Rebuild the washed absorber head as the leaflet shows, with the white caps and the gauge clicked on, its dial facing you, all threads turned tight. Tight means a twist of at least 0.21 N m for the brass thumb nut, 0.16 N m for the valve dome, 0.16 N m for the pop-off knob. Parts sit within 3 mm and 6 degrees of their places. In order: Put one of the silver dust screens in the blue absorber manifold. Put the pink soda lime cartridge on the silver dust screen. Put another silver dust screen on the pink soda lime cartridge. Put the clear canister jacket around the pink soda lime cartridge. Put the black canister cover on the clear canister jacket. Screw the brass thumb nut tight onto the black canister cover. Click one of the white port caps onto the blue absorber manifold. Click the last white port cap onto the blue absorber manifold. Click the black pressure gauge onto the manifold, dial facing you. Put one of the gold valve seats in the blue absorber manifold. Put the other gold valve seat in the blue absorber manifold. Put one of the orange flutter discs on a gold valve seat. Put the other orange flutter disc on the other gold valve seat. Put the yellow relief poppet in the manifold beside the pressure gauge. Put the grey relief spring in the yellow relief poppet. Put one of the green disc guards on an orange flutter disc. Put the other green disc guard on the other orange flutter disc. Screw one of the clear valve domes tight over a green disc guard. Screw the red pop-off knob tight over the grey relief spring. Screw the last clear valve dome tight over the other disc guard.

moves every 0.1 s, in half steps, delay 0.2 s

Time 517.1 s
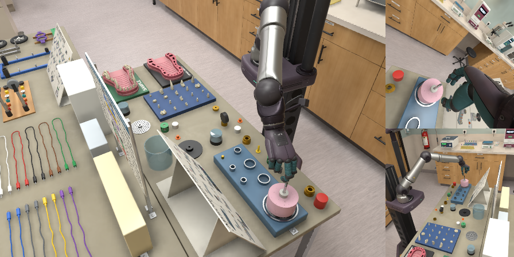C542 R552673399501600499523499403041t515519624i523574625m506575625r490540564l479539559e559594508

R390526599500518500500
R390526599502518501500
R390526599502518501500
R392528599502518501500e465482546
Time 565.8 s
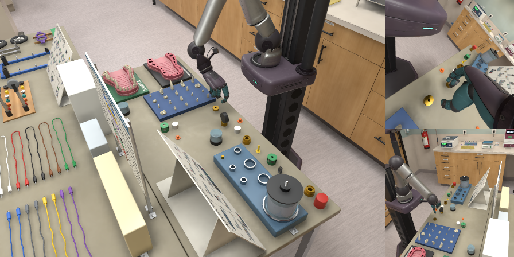C542 R515709533500600500577500436047t515515625i523578626m507578625r490540566l479539560e527582578

R497550512
R500526504500498500500
hold
hold
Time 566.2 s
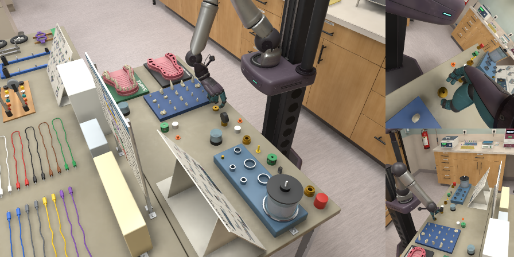C542 R514718536500600500578500437047t515515625i523578626m507578625r490540566l479539560e518588580

hold
hold
hold
hold
R501500498
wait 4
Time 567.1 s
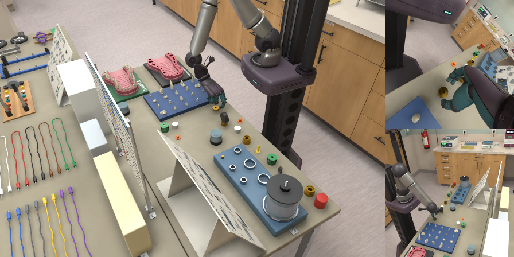C542 R514718535500600500578500437047t515515625i523578626m507578625r490540566l479539560e518589580

R502510501499500502500
R502520501
R502530501
R502532501
R501524503
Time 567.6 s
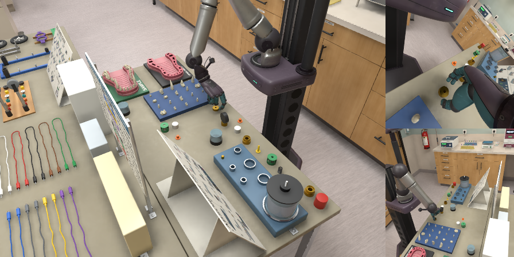C542 R514721535500600500578500437047t515515625i523578626m507578625r490540566l479539560e516591580

hold
hold
hold
hold
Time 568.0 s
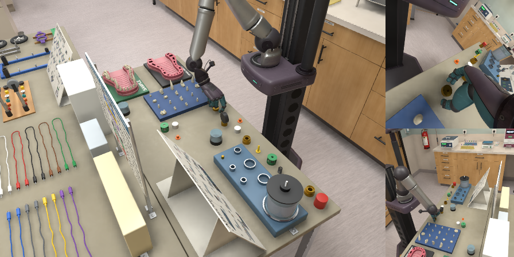C542 R514724535500600500578500437047t515515625i523578626m507578625r490540566l479539560e513593580

R502502501t500506500i500495500m500495500
R502504501
R500506500t500506500i500494500m500495500
Rt500505500i500494500m500495500
Rt500505500i500494500m500495500
R502498501t500505500i500494500m500495500
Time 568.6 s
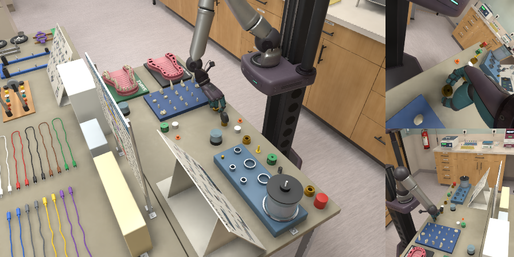C542 R514725535500600500578500437034t515522625i523570626m507571625r490540566l479539560e513594580

Rt500506500i500494500m500495500
Rt500501500i500499500m500495500
Rm500495500
Rt501509498i500495499m500498499
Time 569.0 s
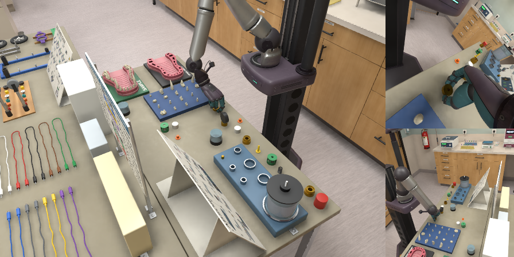C542 R514724535500600500578500437026t514525625i524566626m507566626r490540566l479539560e513593580

R502496501t502518496i499491498m499496498r500500498l500501498
R502490501t502520494i499490497m499494497r500500497l501500497
R502482501t501518495r500500497l501501497
R502478501i498489497m500493497r500500497l501501497
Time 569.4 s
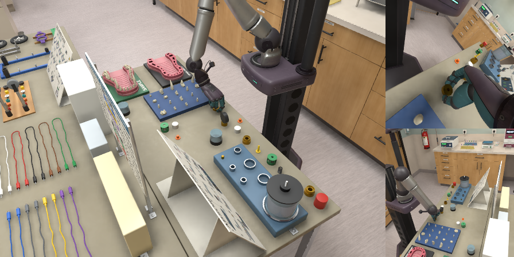C542 R514724535500600500578500437024t515527625i524566626m506565625r490540565l478539558e513593580

R502474501i498488497m500492497r500500497
R502474501t502518495r500500497l500500498
R502480501r500500497l500500498
Rt502521494i498487496m500491497l500500498
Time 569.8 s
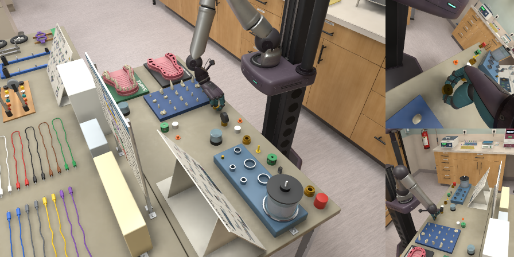C542 R514720535500600500578500437023t514527625i524566626m506565625r490540560l479540555e516590580

Rt502523493i498486496m500490496r500501498l500501498
Rr500501498l500501498
R501498503
Rr499501499l500501499
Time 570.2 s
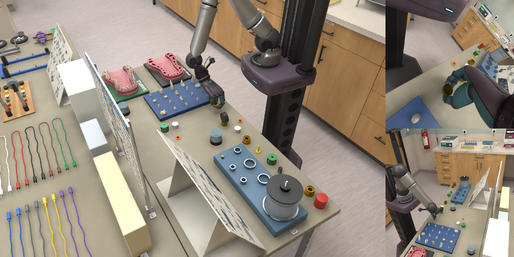C542 R514719535500600500578500437022t514527625i524565626m506564625r491541558l479541552e517590580

R503486499
R506464496
R520438482t503523492r500502499
R541420462
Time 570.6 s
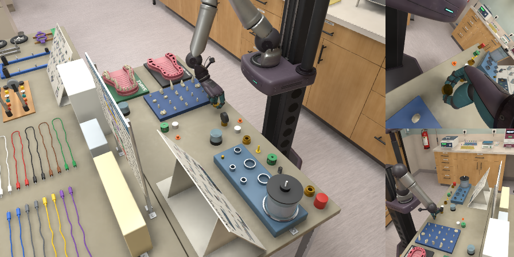C542 R514717535500600500578500437022t514527625i524565626m506564625r490542557l478542551e519588580

R565420439500498500500
R585432420
R599448406e563462454
R606460400501498498500
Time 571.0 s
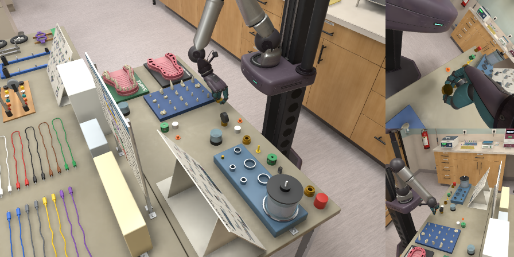C542 R522705527499600500578500438022t514528624i524565626m506565625r490543556l478542551e530580576

R609468399
R610470399500498500500
R610470399
R611470398498498499500
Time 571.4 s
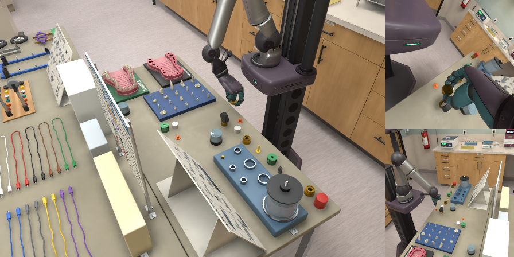C542 R537700512500600501579501439022t514528624i524565626m506565625r490543556l478542551e538575569

R609470397498498499500
R607470396
R604470393498498499500t504523493i497485495
R598468388
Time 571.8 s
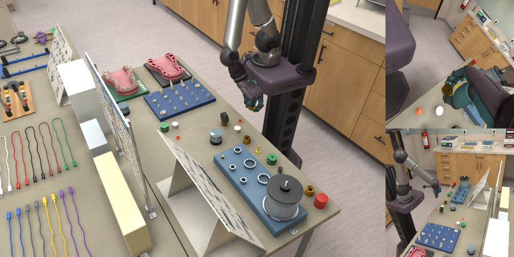C542 R556695494499600501580501440022t514528624i524565626m506565625r490543556l478542551e542574561

R582468380498498499500
R560466369498498499500
R535466361e496526411
R511468356498498499500e495532408
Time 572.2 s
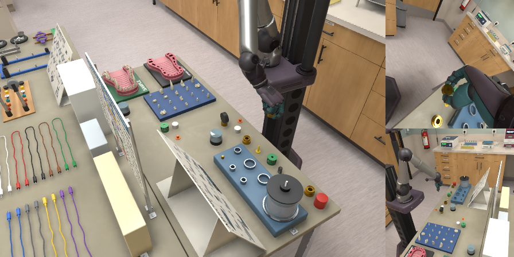C542 R569691477499600501580501440022t515527625i524565626m506564625r490543556l478542551e542576550

R492468355
R480470355498498499500
R475470355
R475470355
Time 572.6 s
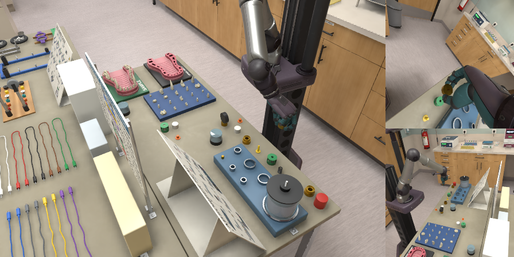C542 R571685451500600501581500442022t515527625i524565626m506564625r490543556l478542551e541582535

R475470355499498502500
R475470355
R475468357499498502500
R475468355498498499500t502523493m500492497
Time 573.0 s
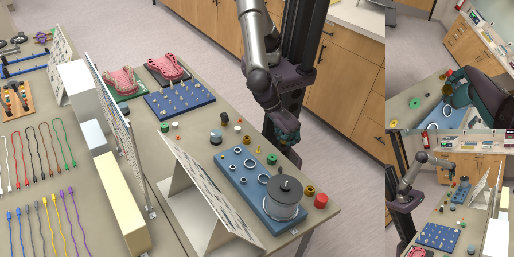C542 R567681430500600501582500442022t515527625i524565626m506564625r490543556l478542551e540591519

R475472361
R477478373
R479486389
R486500415497500501500
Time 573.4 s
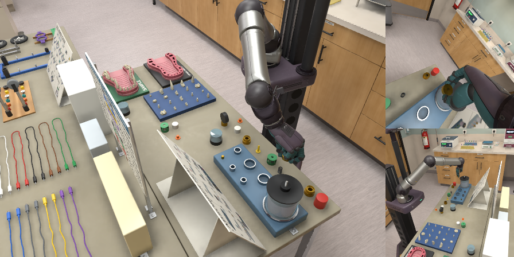C542 R563677406501600501582500443022t515527625i524565626m507564625r490543556l478542551e542608503

R488514442
R493516467
hold
hold
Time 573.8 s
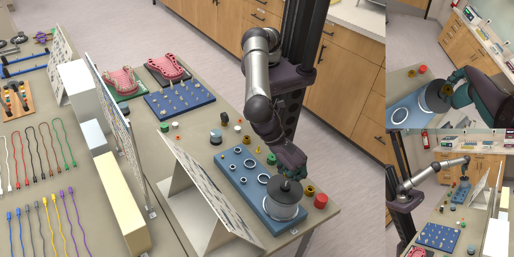C542 R561677392500600501583500444022t515527625i524565626m507564625r490543556l478542551e547624492

hold
hold
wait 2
R502498505
R502498507
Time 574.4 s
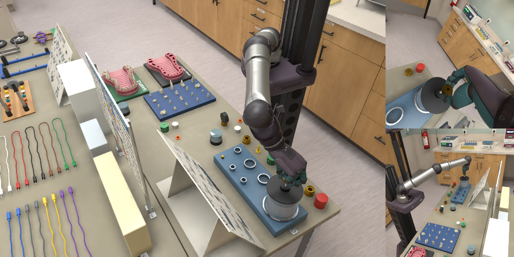C542 R560678391500600500583500443022t515527625i524565626m507564625r490543556l478542551e547625491

hold
hold
R502496505t501523493
hold
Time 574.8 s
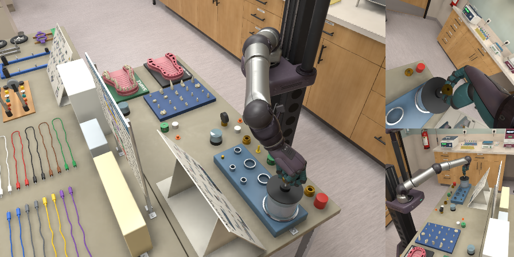C542 R560678391500600500582500443022t515527625i524565626m507564625r490543556l478542551e547624491

hold
R501498503504500495500
R501500503506500491500
R501504503506500491500
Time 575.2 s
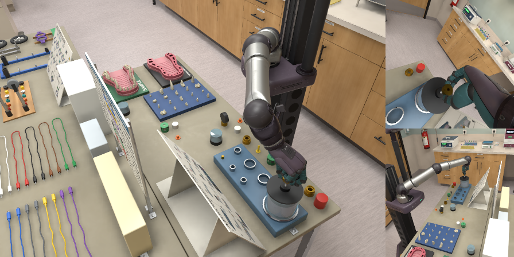C542 R560678391500600501582500443022t514527625i524565626m507564625r490543556l478542551e547624491

R501506503
R500506504
R500506504
R500506504
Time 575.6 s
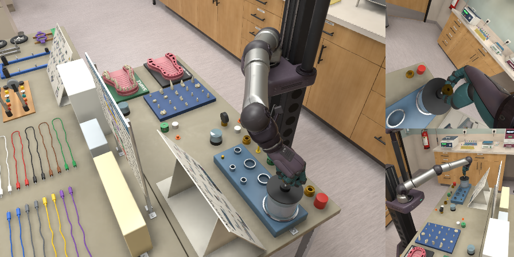C542 R561679391504600503582498443022t514527625i524565626m507564625r490543556l478542551e547629490

R500508504
hold
hold
hold
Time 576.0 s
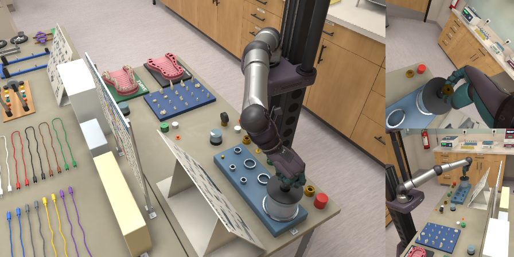C542 R560681391504600503582498443022t514527625i524565626m507564625r490543556l478542551e547629490

hold
R502500505t504523493
R502502505
R502506505
R501506503
R501506503
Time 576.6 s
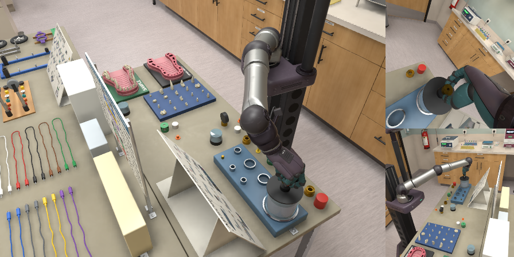C542 R560681391504600503582498443023t515527625i524565626m507564625r490543556l478542551e547629490

R501506503
R502506505
R502506505
hold
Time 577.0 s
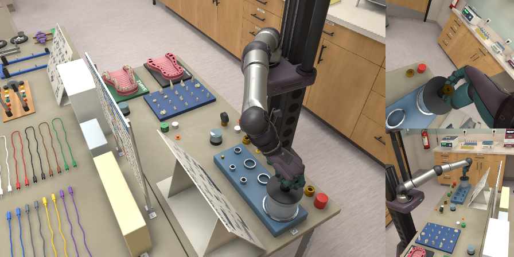C542 R560683391504600503582498443023t515527625i524565626m507564625r490543556l478542551e547629490

hold
hold
R501498503500514500500
R501498503500530500500
R500498504500544500500
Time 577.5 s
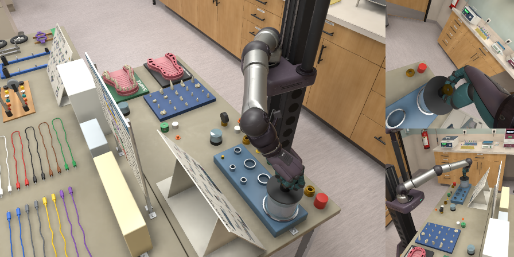C542 R561683391504600503582498443023t515527625i524565626m507564625r490543556l478542551e546629490

R500498504500548500500
R500498504500550500500
R500498504500550500500
R502498505500550500500
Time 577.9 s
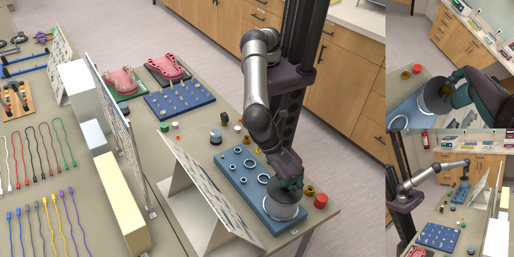C542 R560683391505600502565499424023t514527625i524565626m507564625r490543556l478542551e545617496

R502498505499550502500
R502498505499550502500
R502498505497548501500
R500498504498534499500
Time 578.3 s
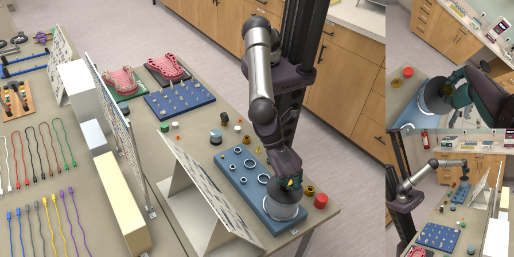C542 R560683391505600501545499411023t514527625i524565626m507564625r490543556l478542551e548608500

hold
R501498503
hold
hold
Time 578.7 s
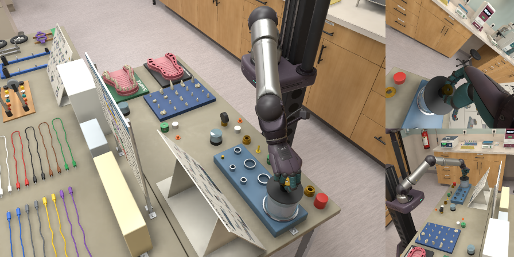C542 R560683391506600500528498404023t514527625i524565626m507564625r490543556l478542551e552604501

R501496503t503517496i499489497m499493498
R501496503501500503500t501506499i500496499m500498499
R503496503502500507500t500499500i500501500m500501500
R507496503500502511500t500497500i499503500m500503500
R519496497500502511500t500495500i499505500m500505500
R530498490500500506500t501493499i499509499m500509499r500498504l501498502
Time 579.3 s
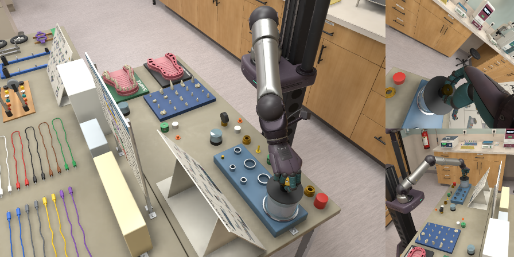C542 R560683391504600500528499404026t514525625i524566626m507566625r490543556l478542551e553604501

R545498483i500506499m500506500r500499503l500499503
R555500487t502497499r500498506l500498506
R537498516t501500500i500499500r500500504l500499503
R507498548t501503500r500500504
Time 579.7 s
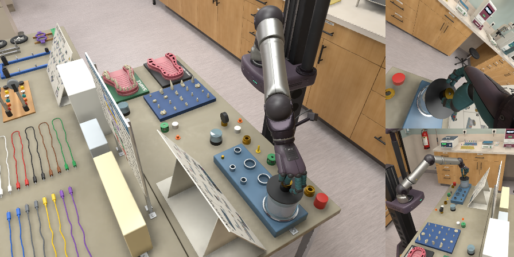C542 R566683389500600500527500404042t515517624i523574625m507574625r490541560l478540554e558604499

R478498562t500503500r500500502l500500502
R460496553r500500502e481468531
R448498518r500500502
R436500488l501500502
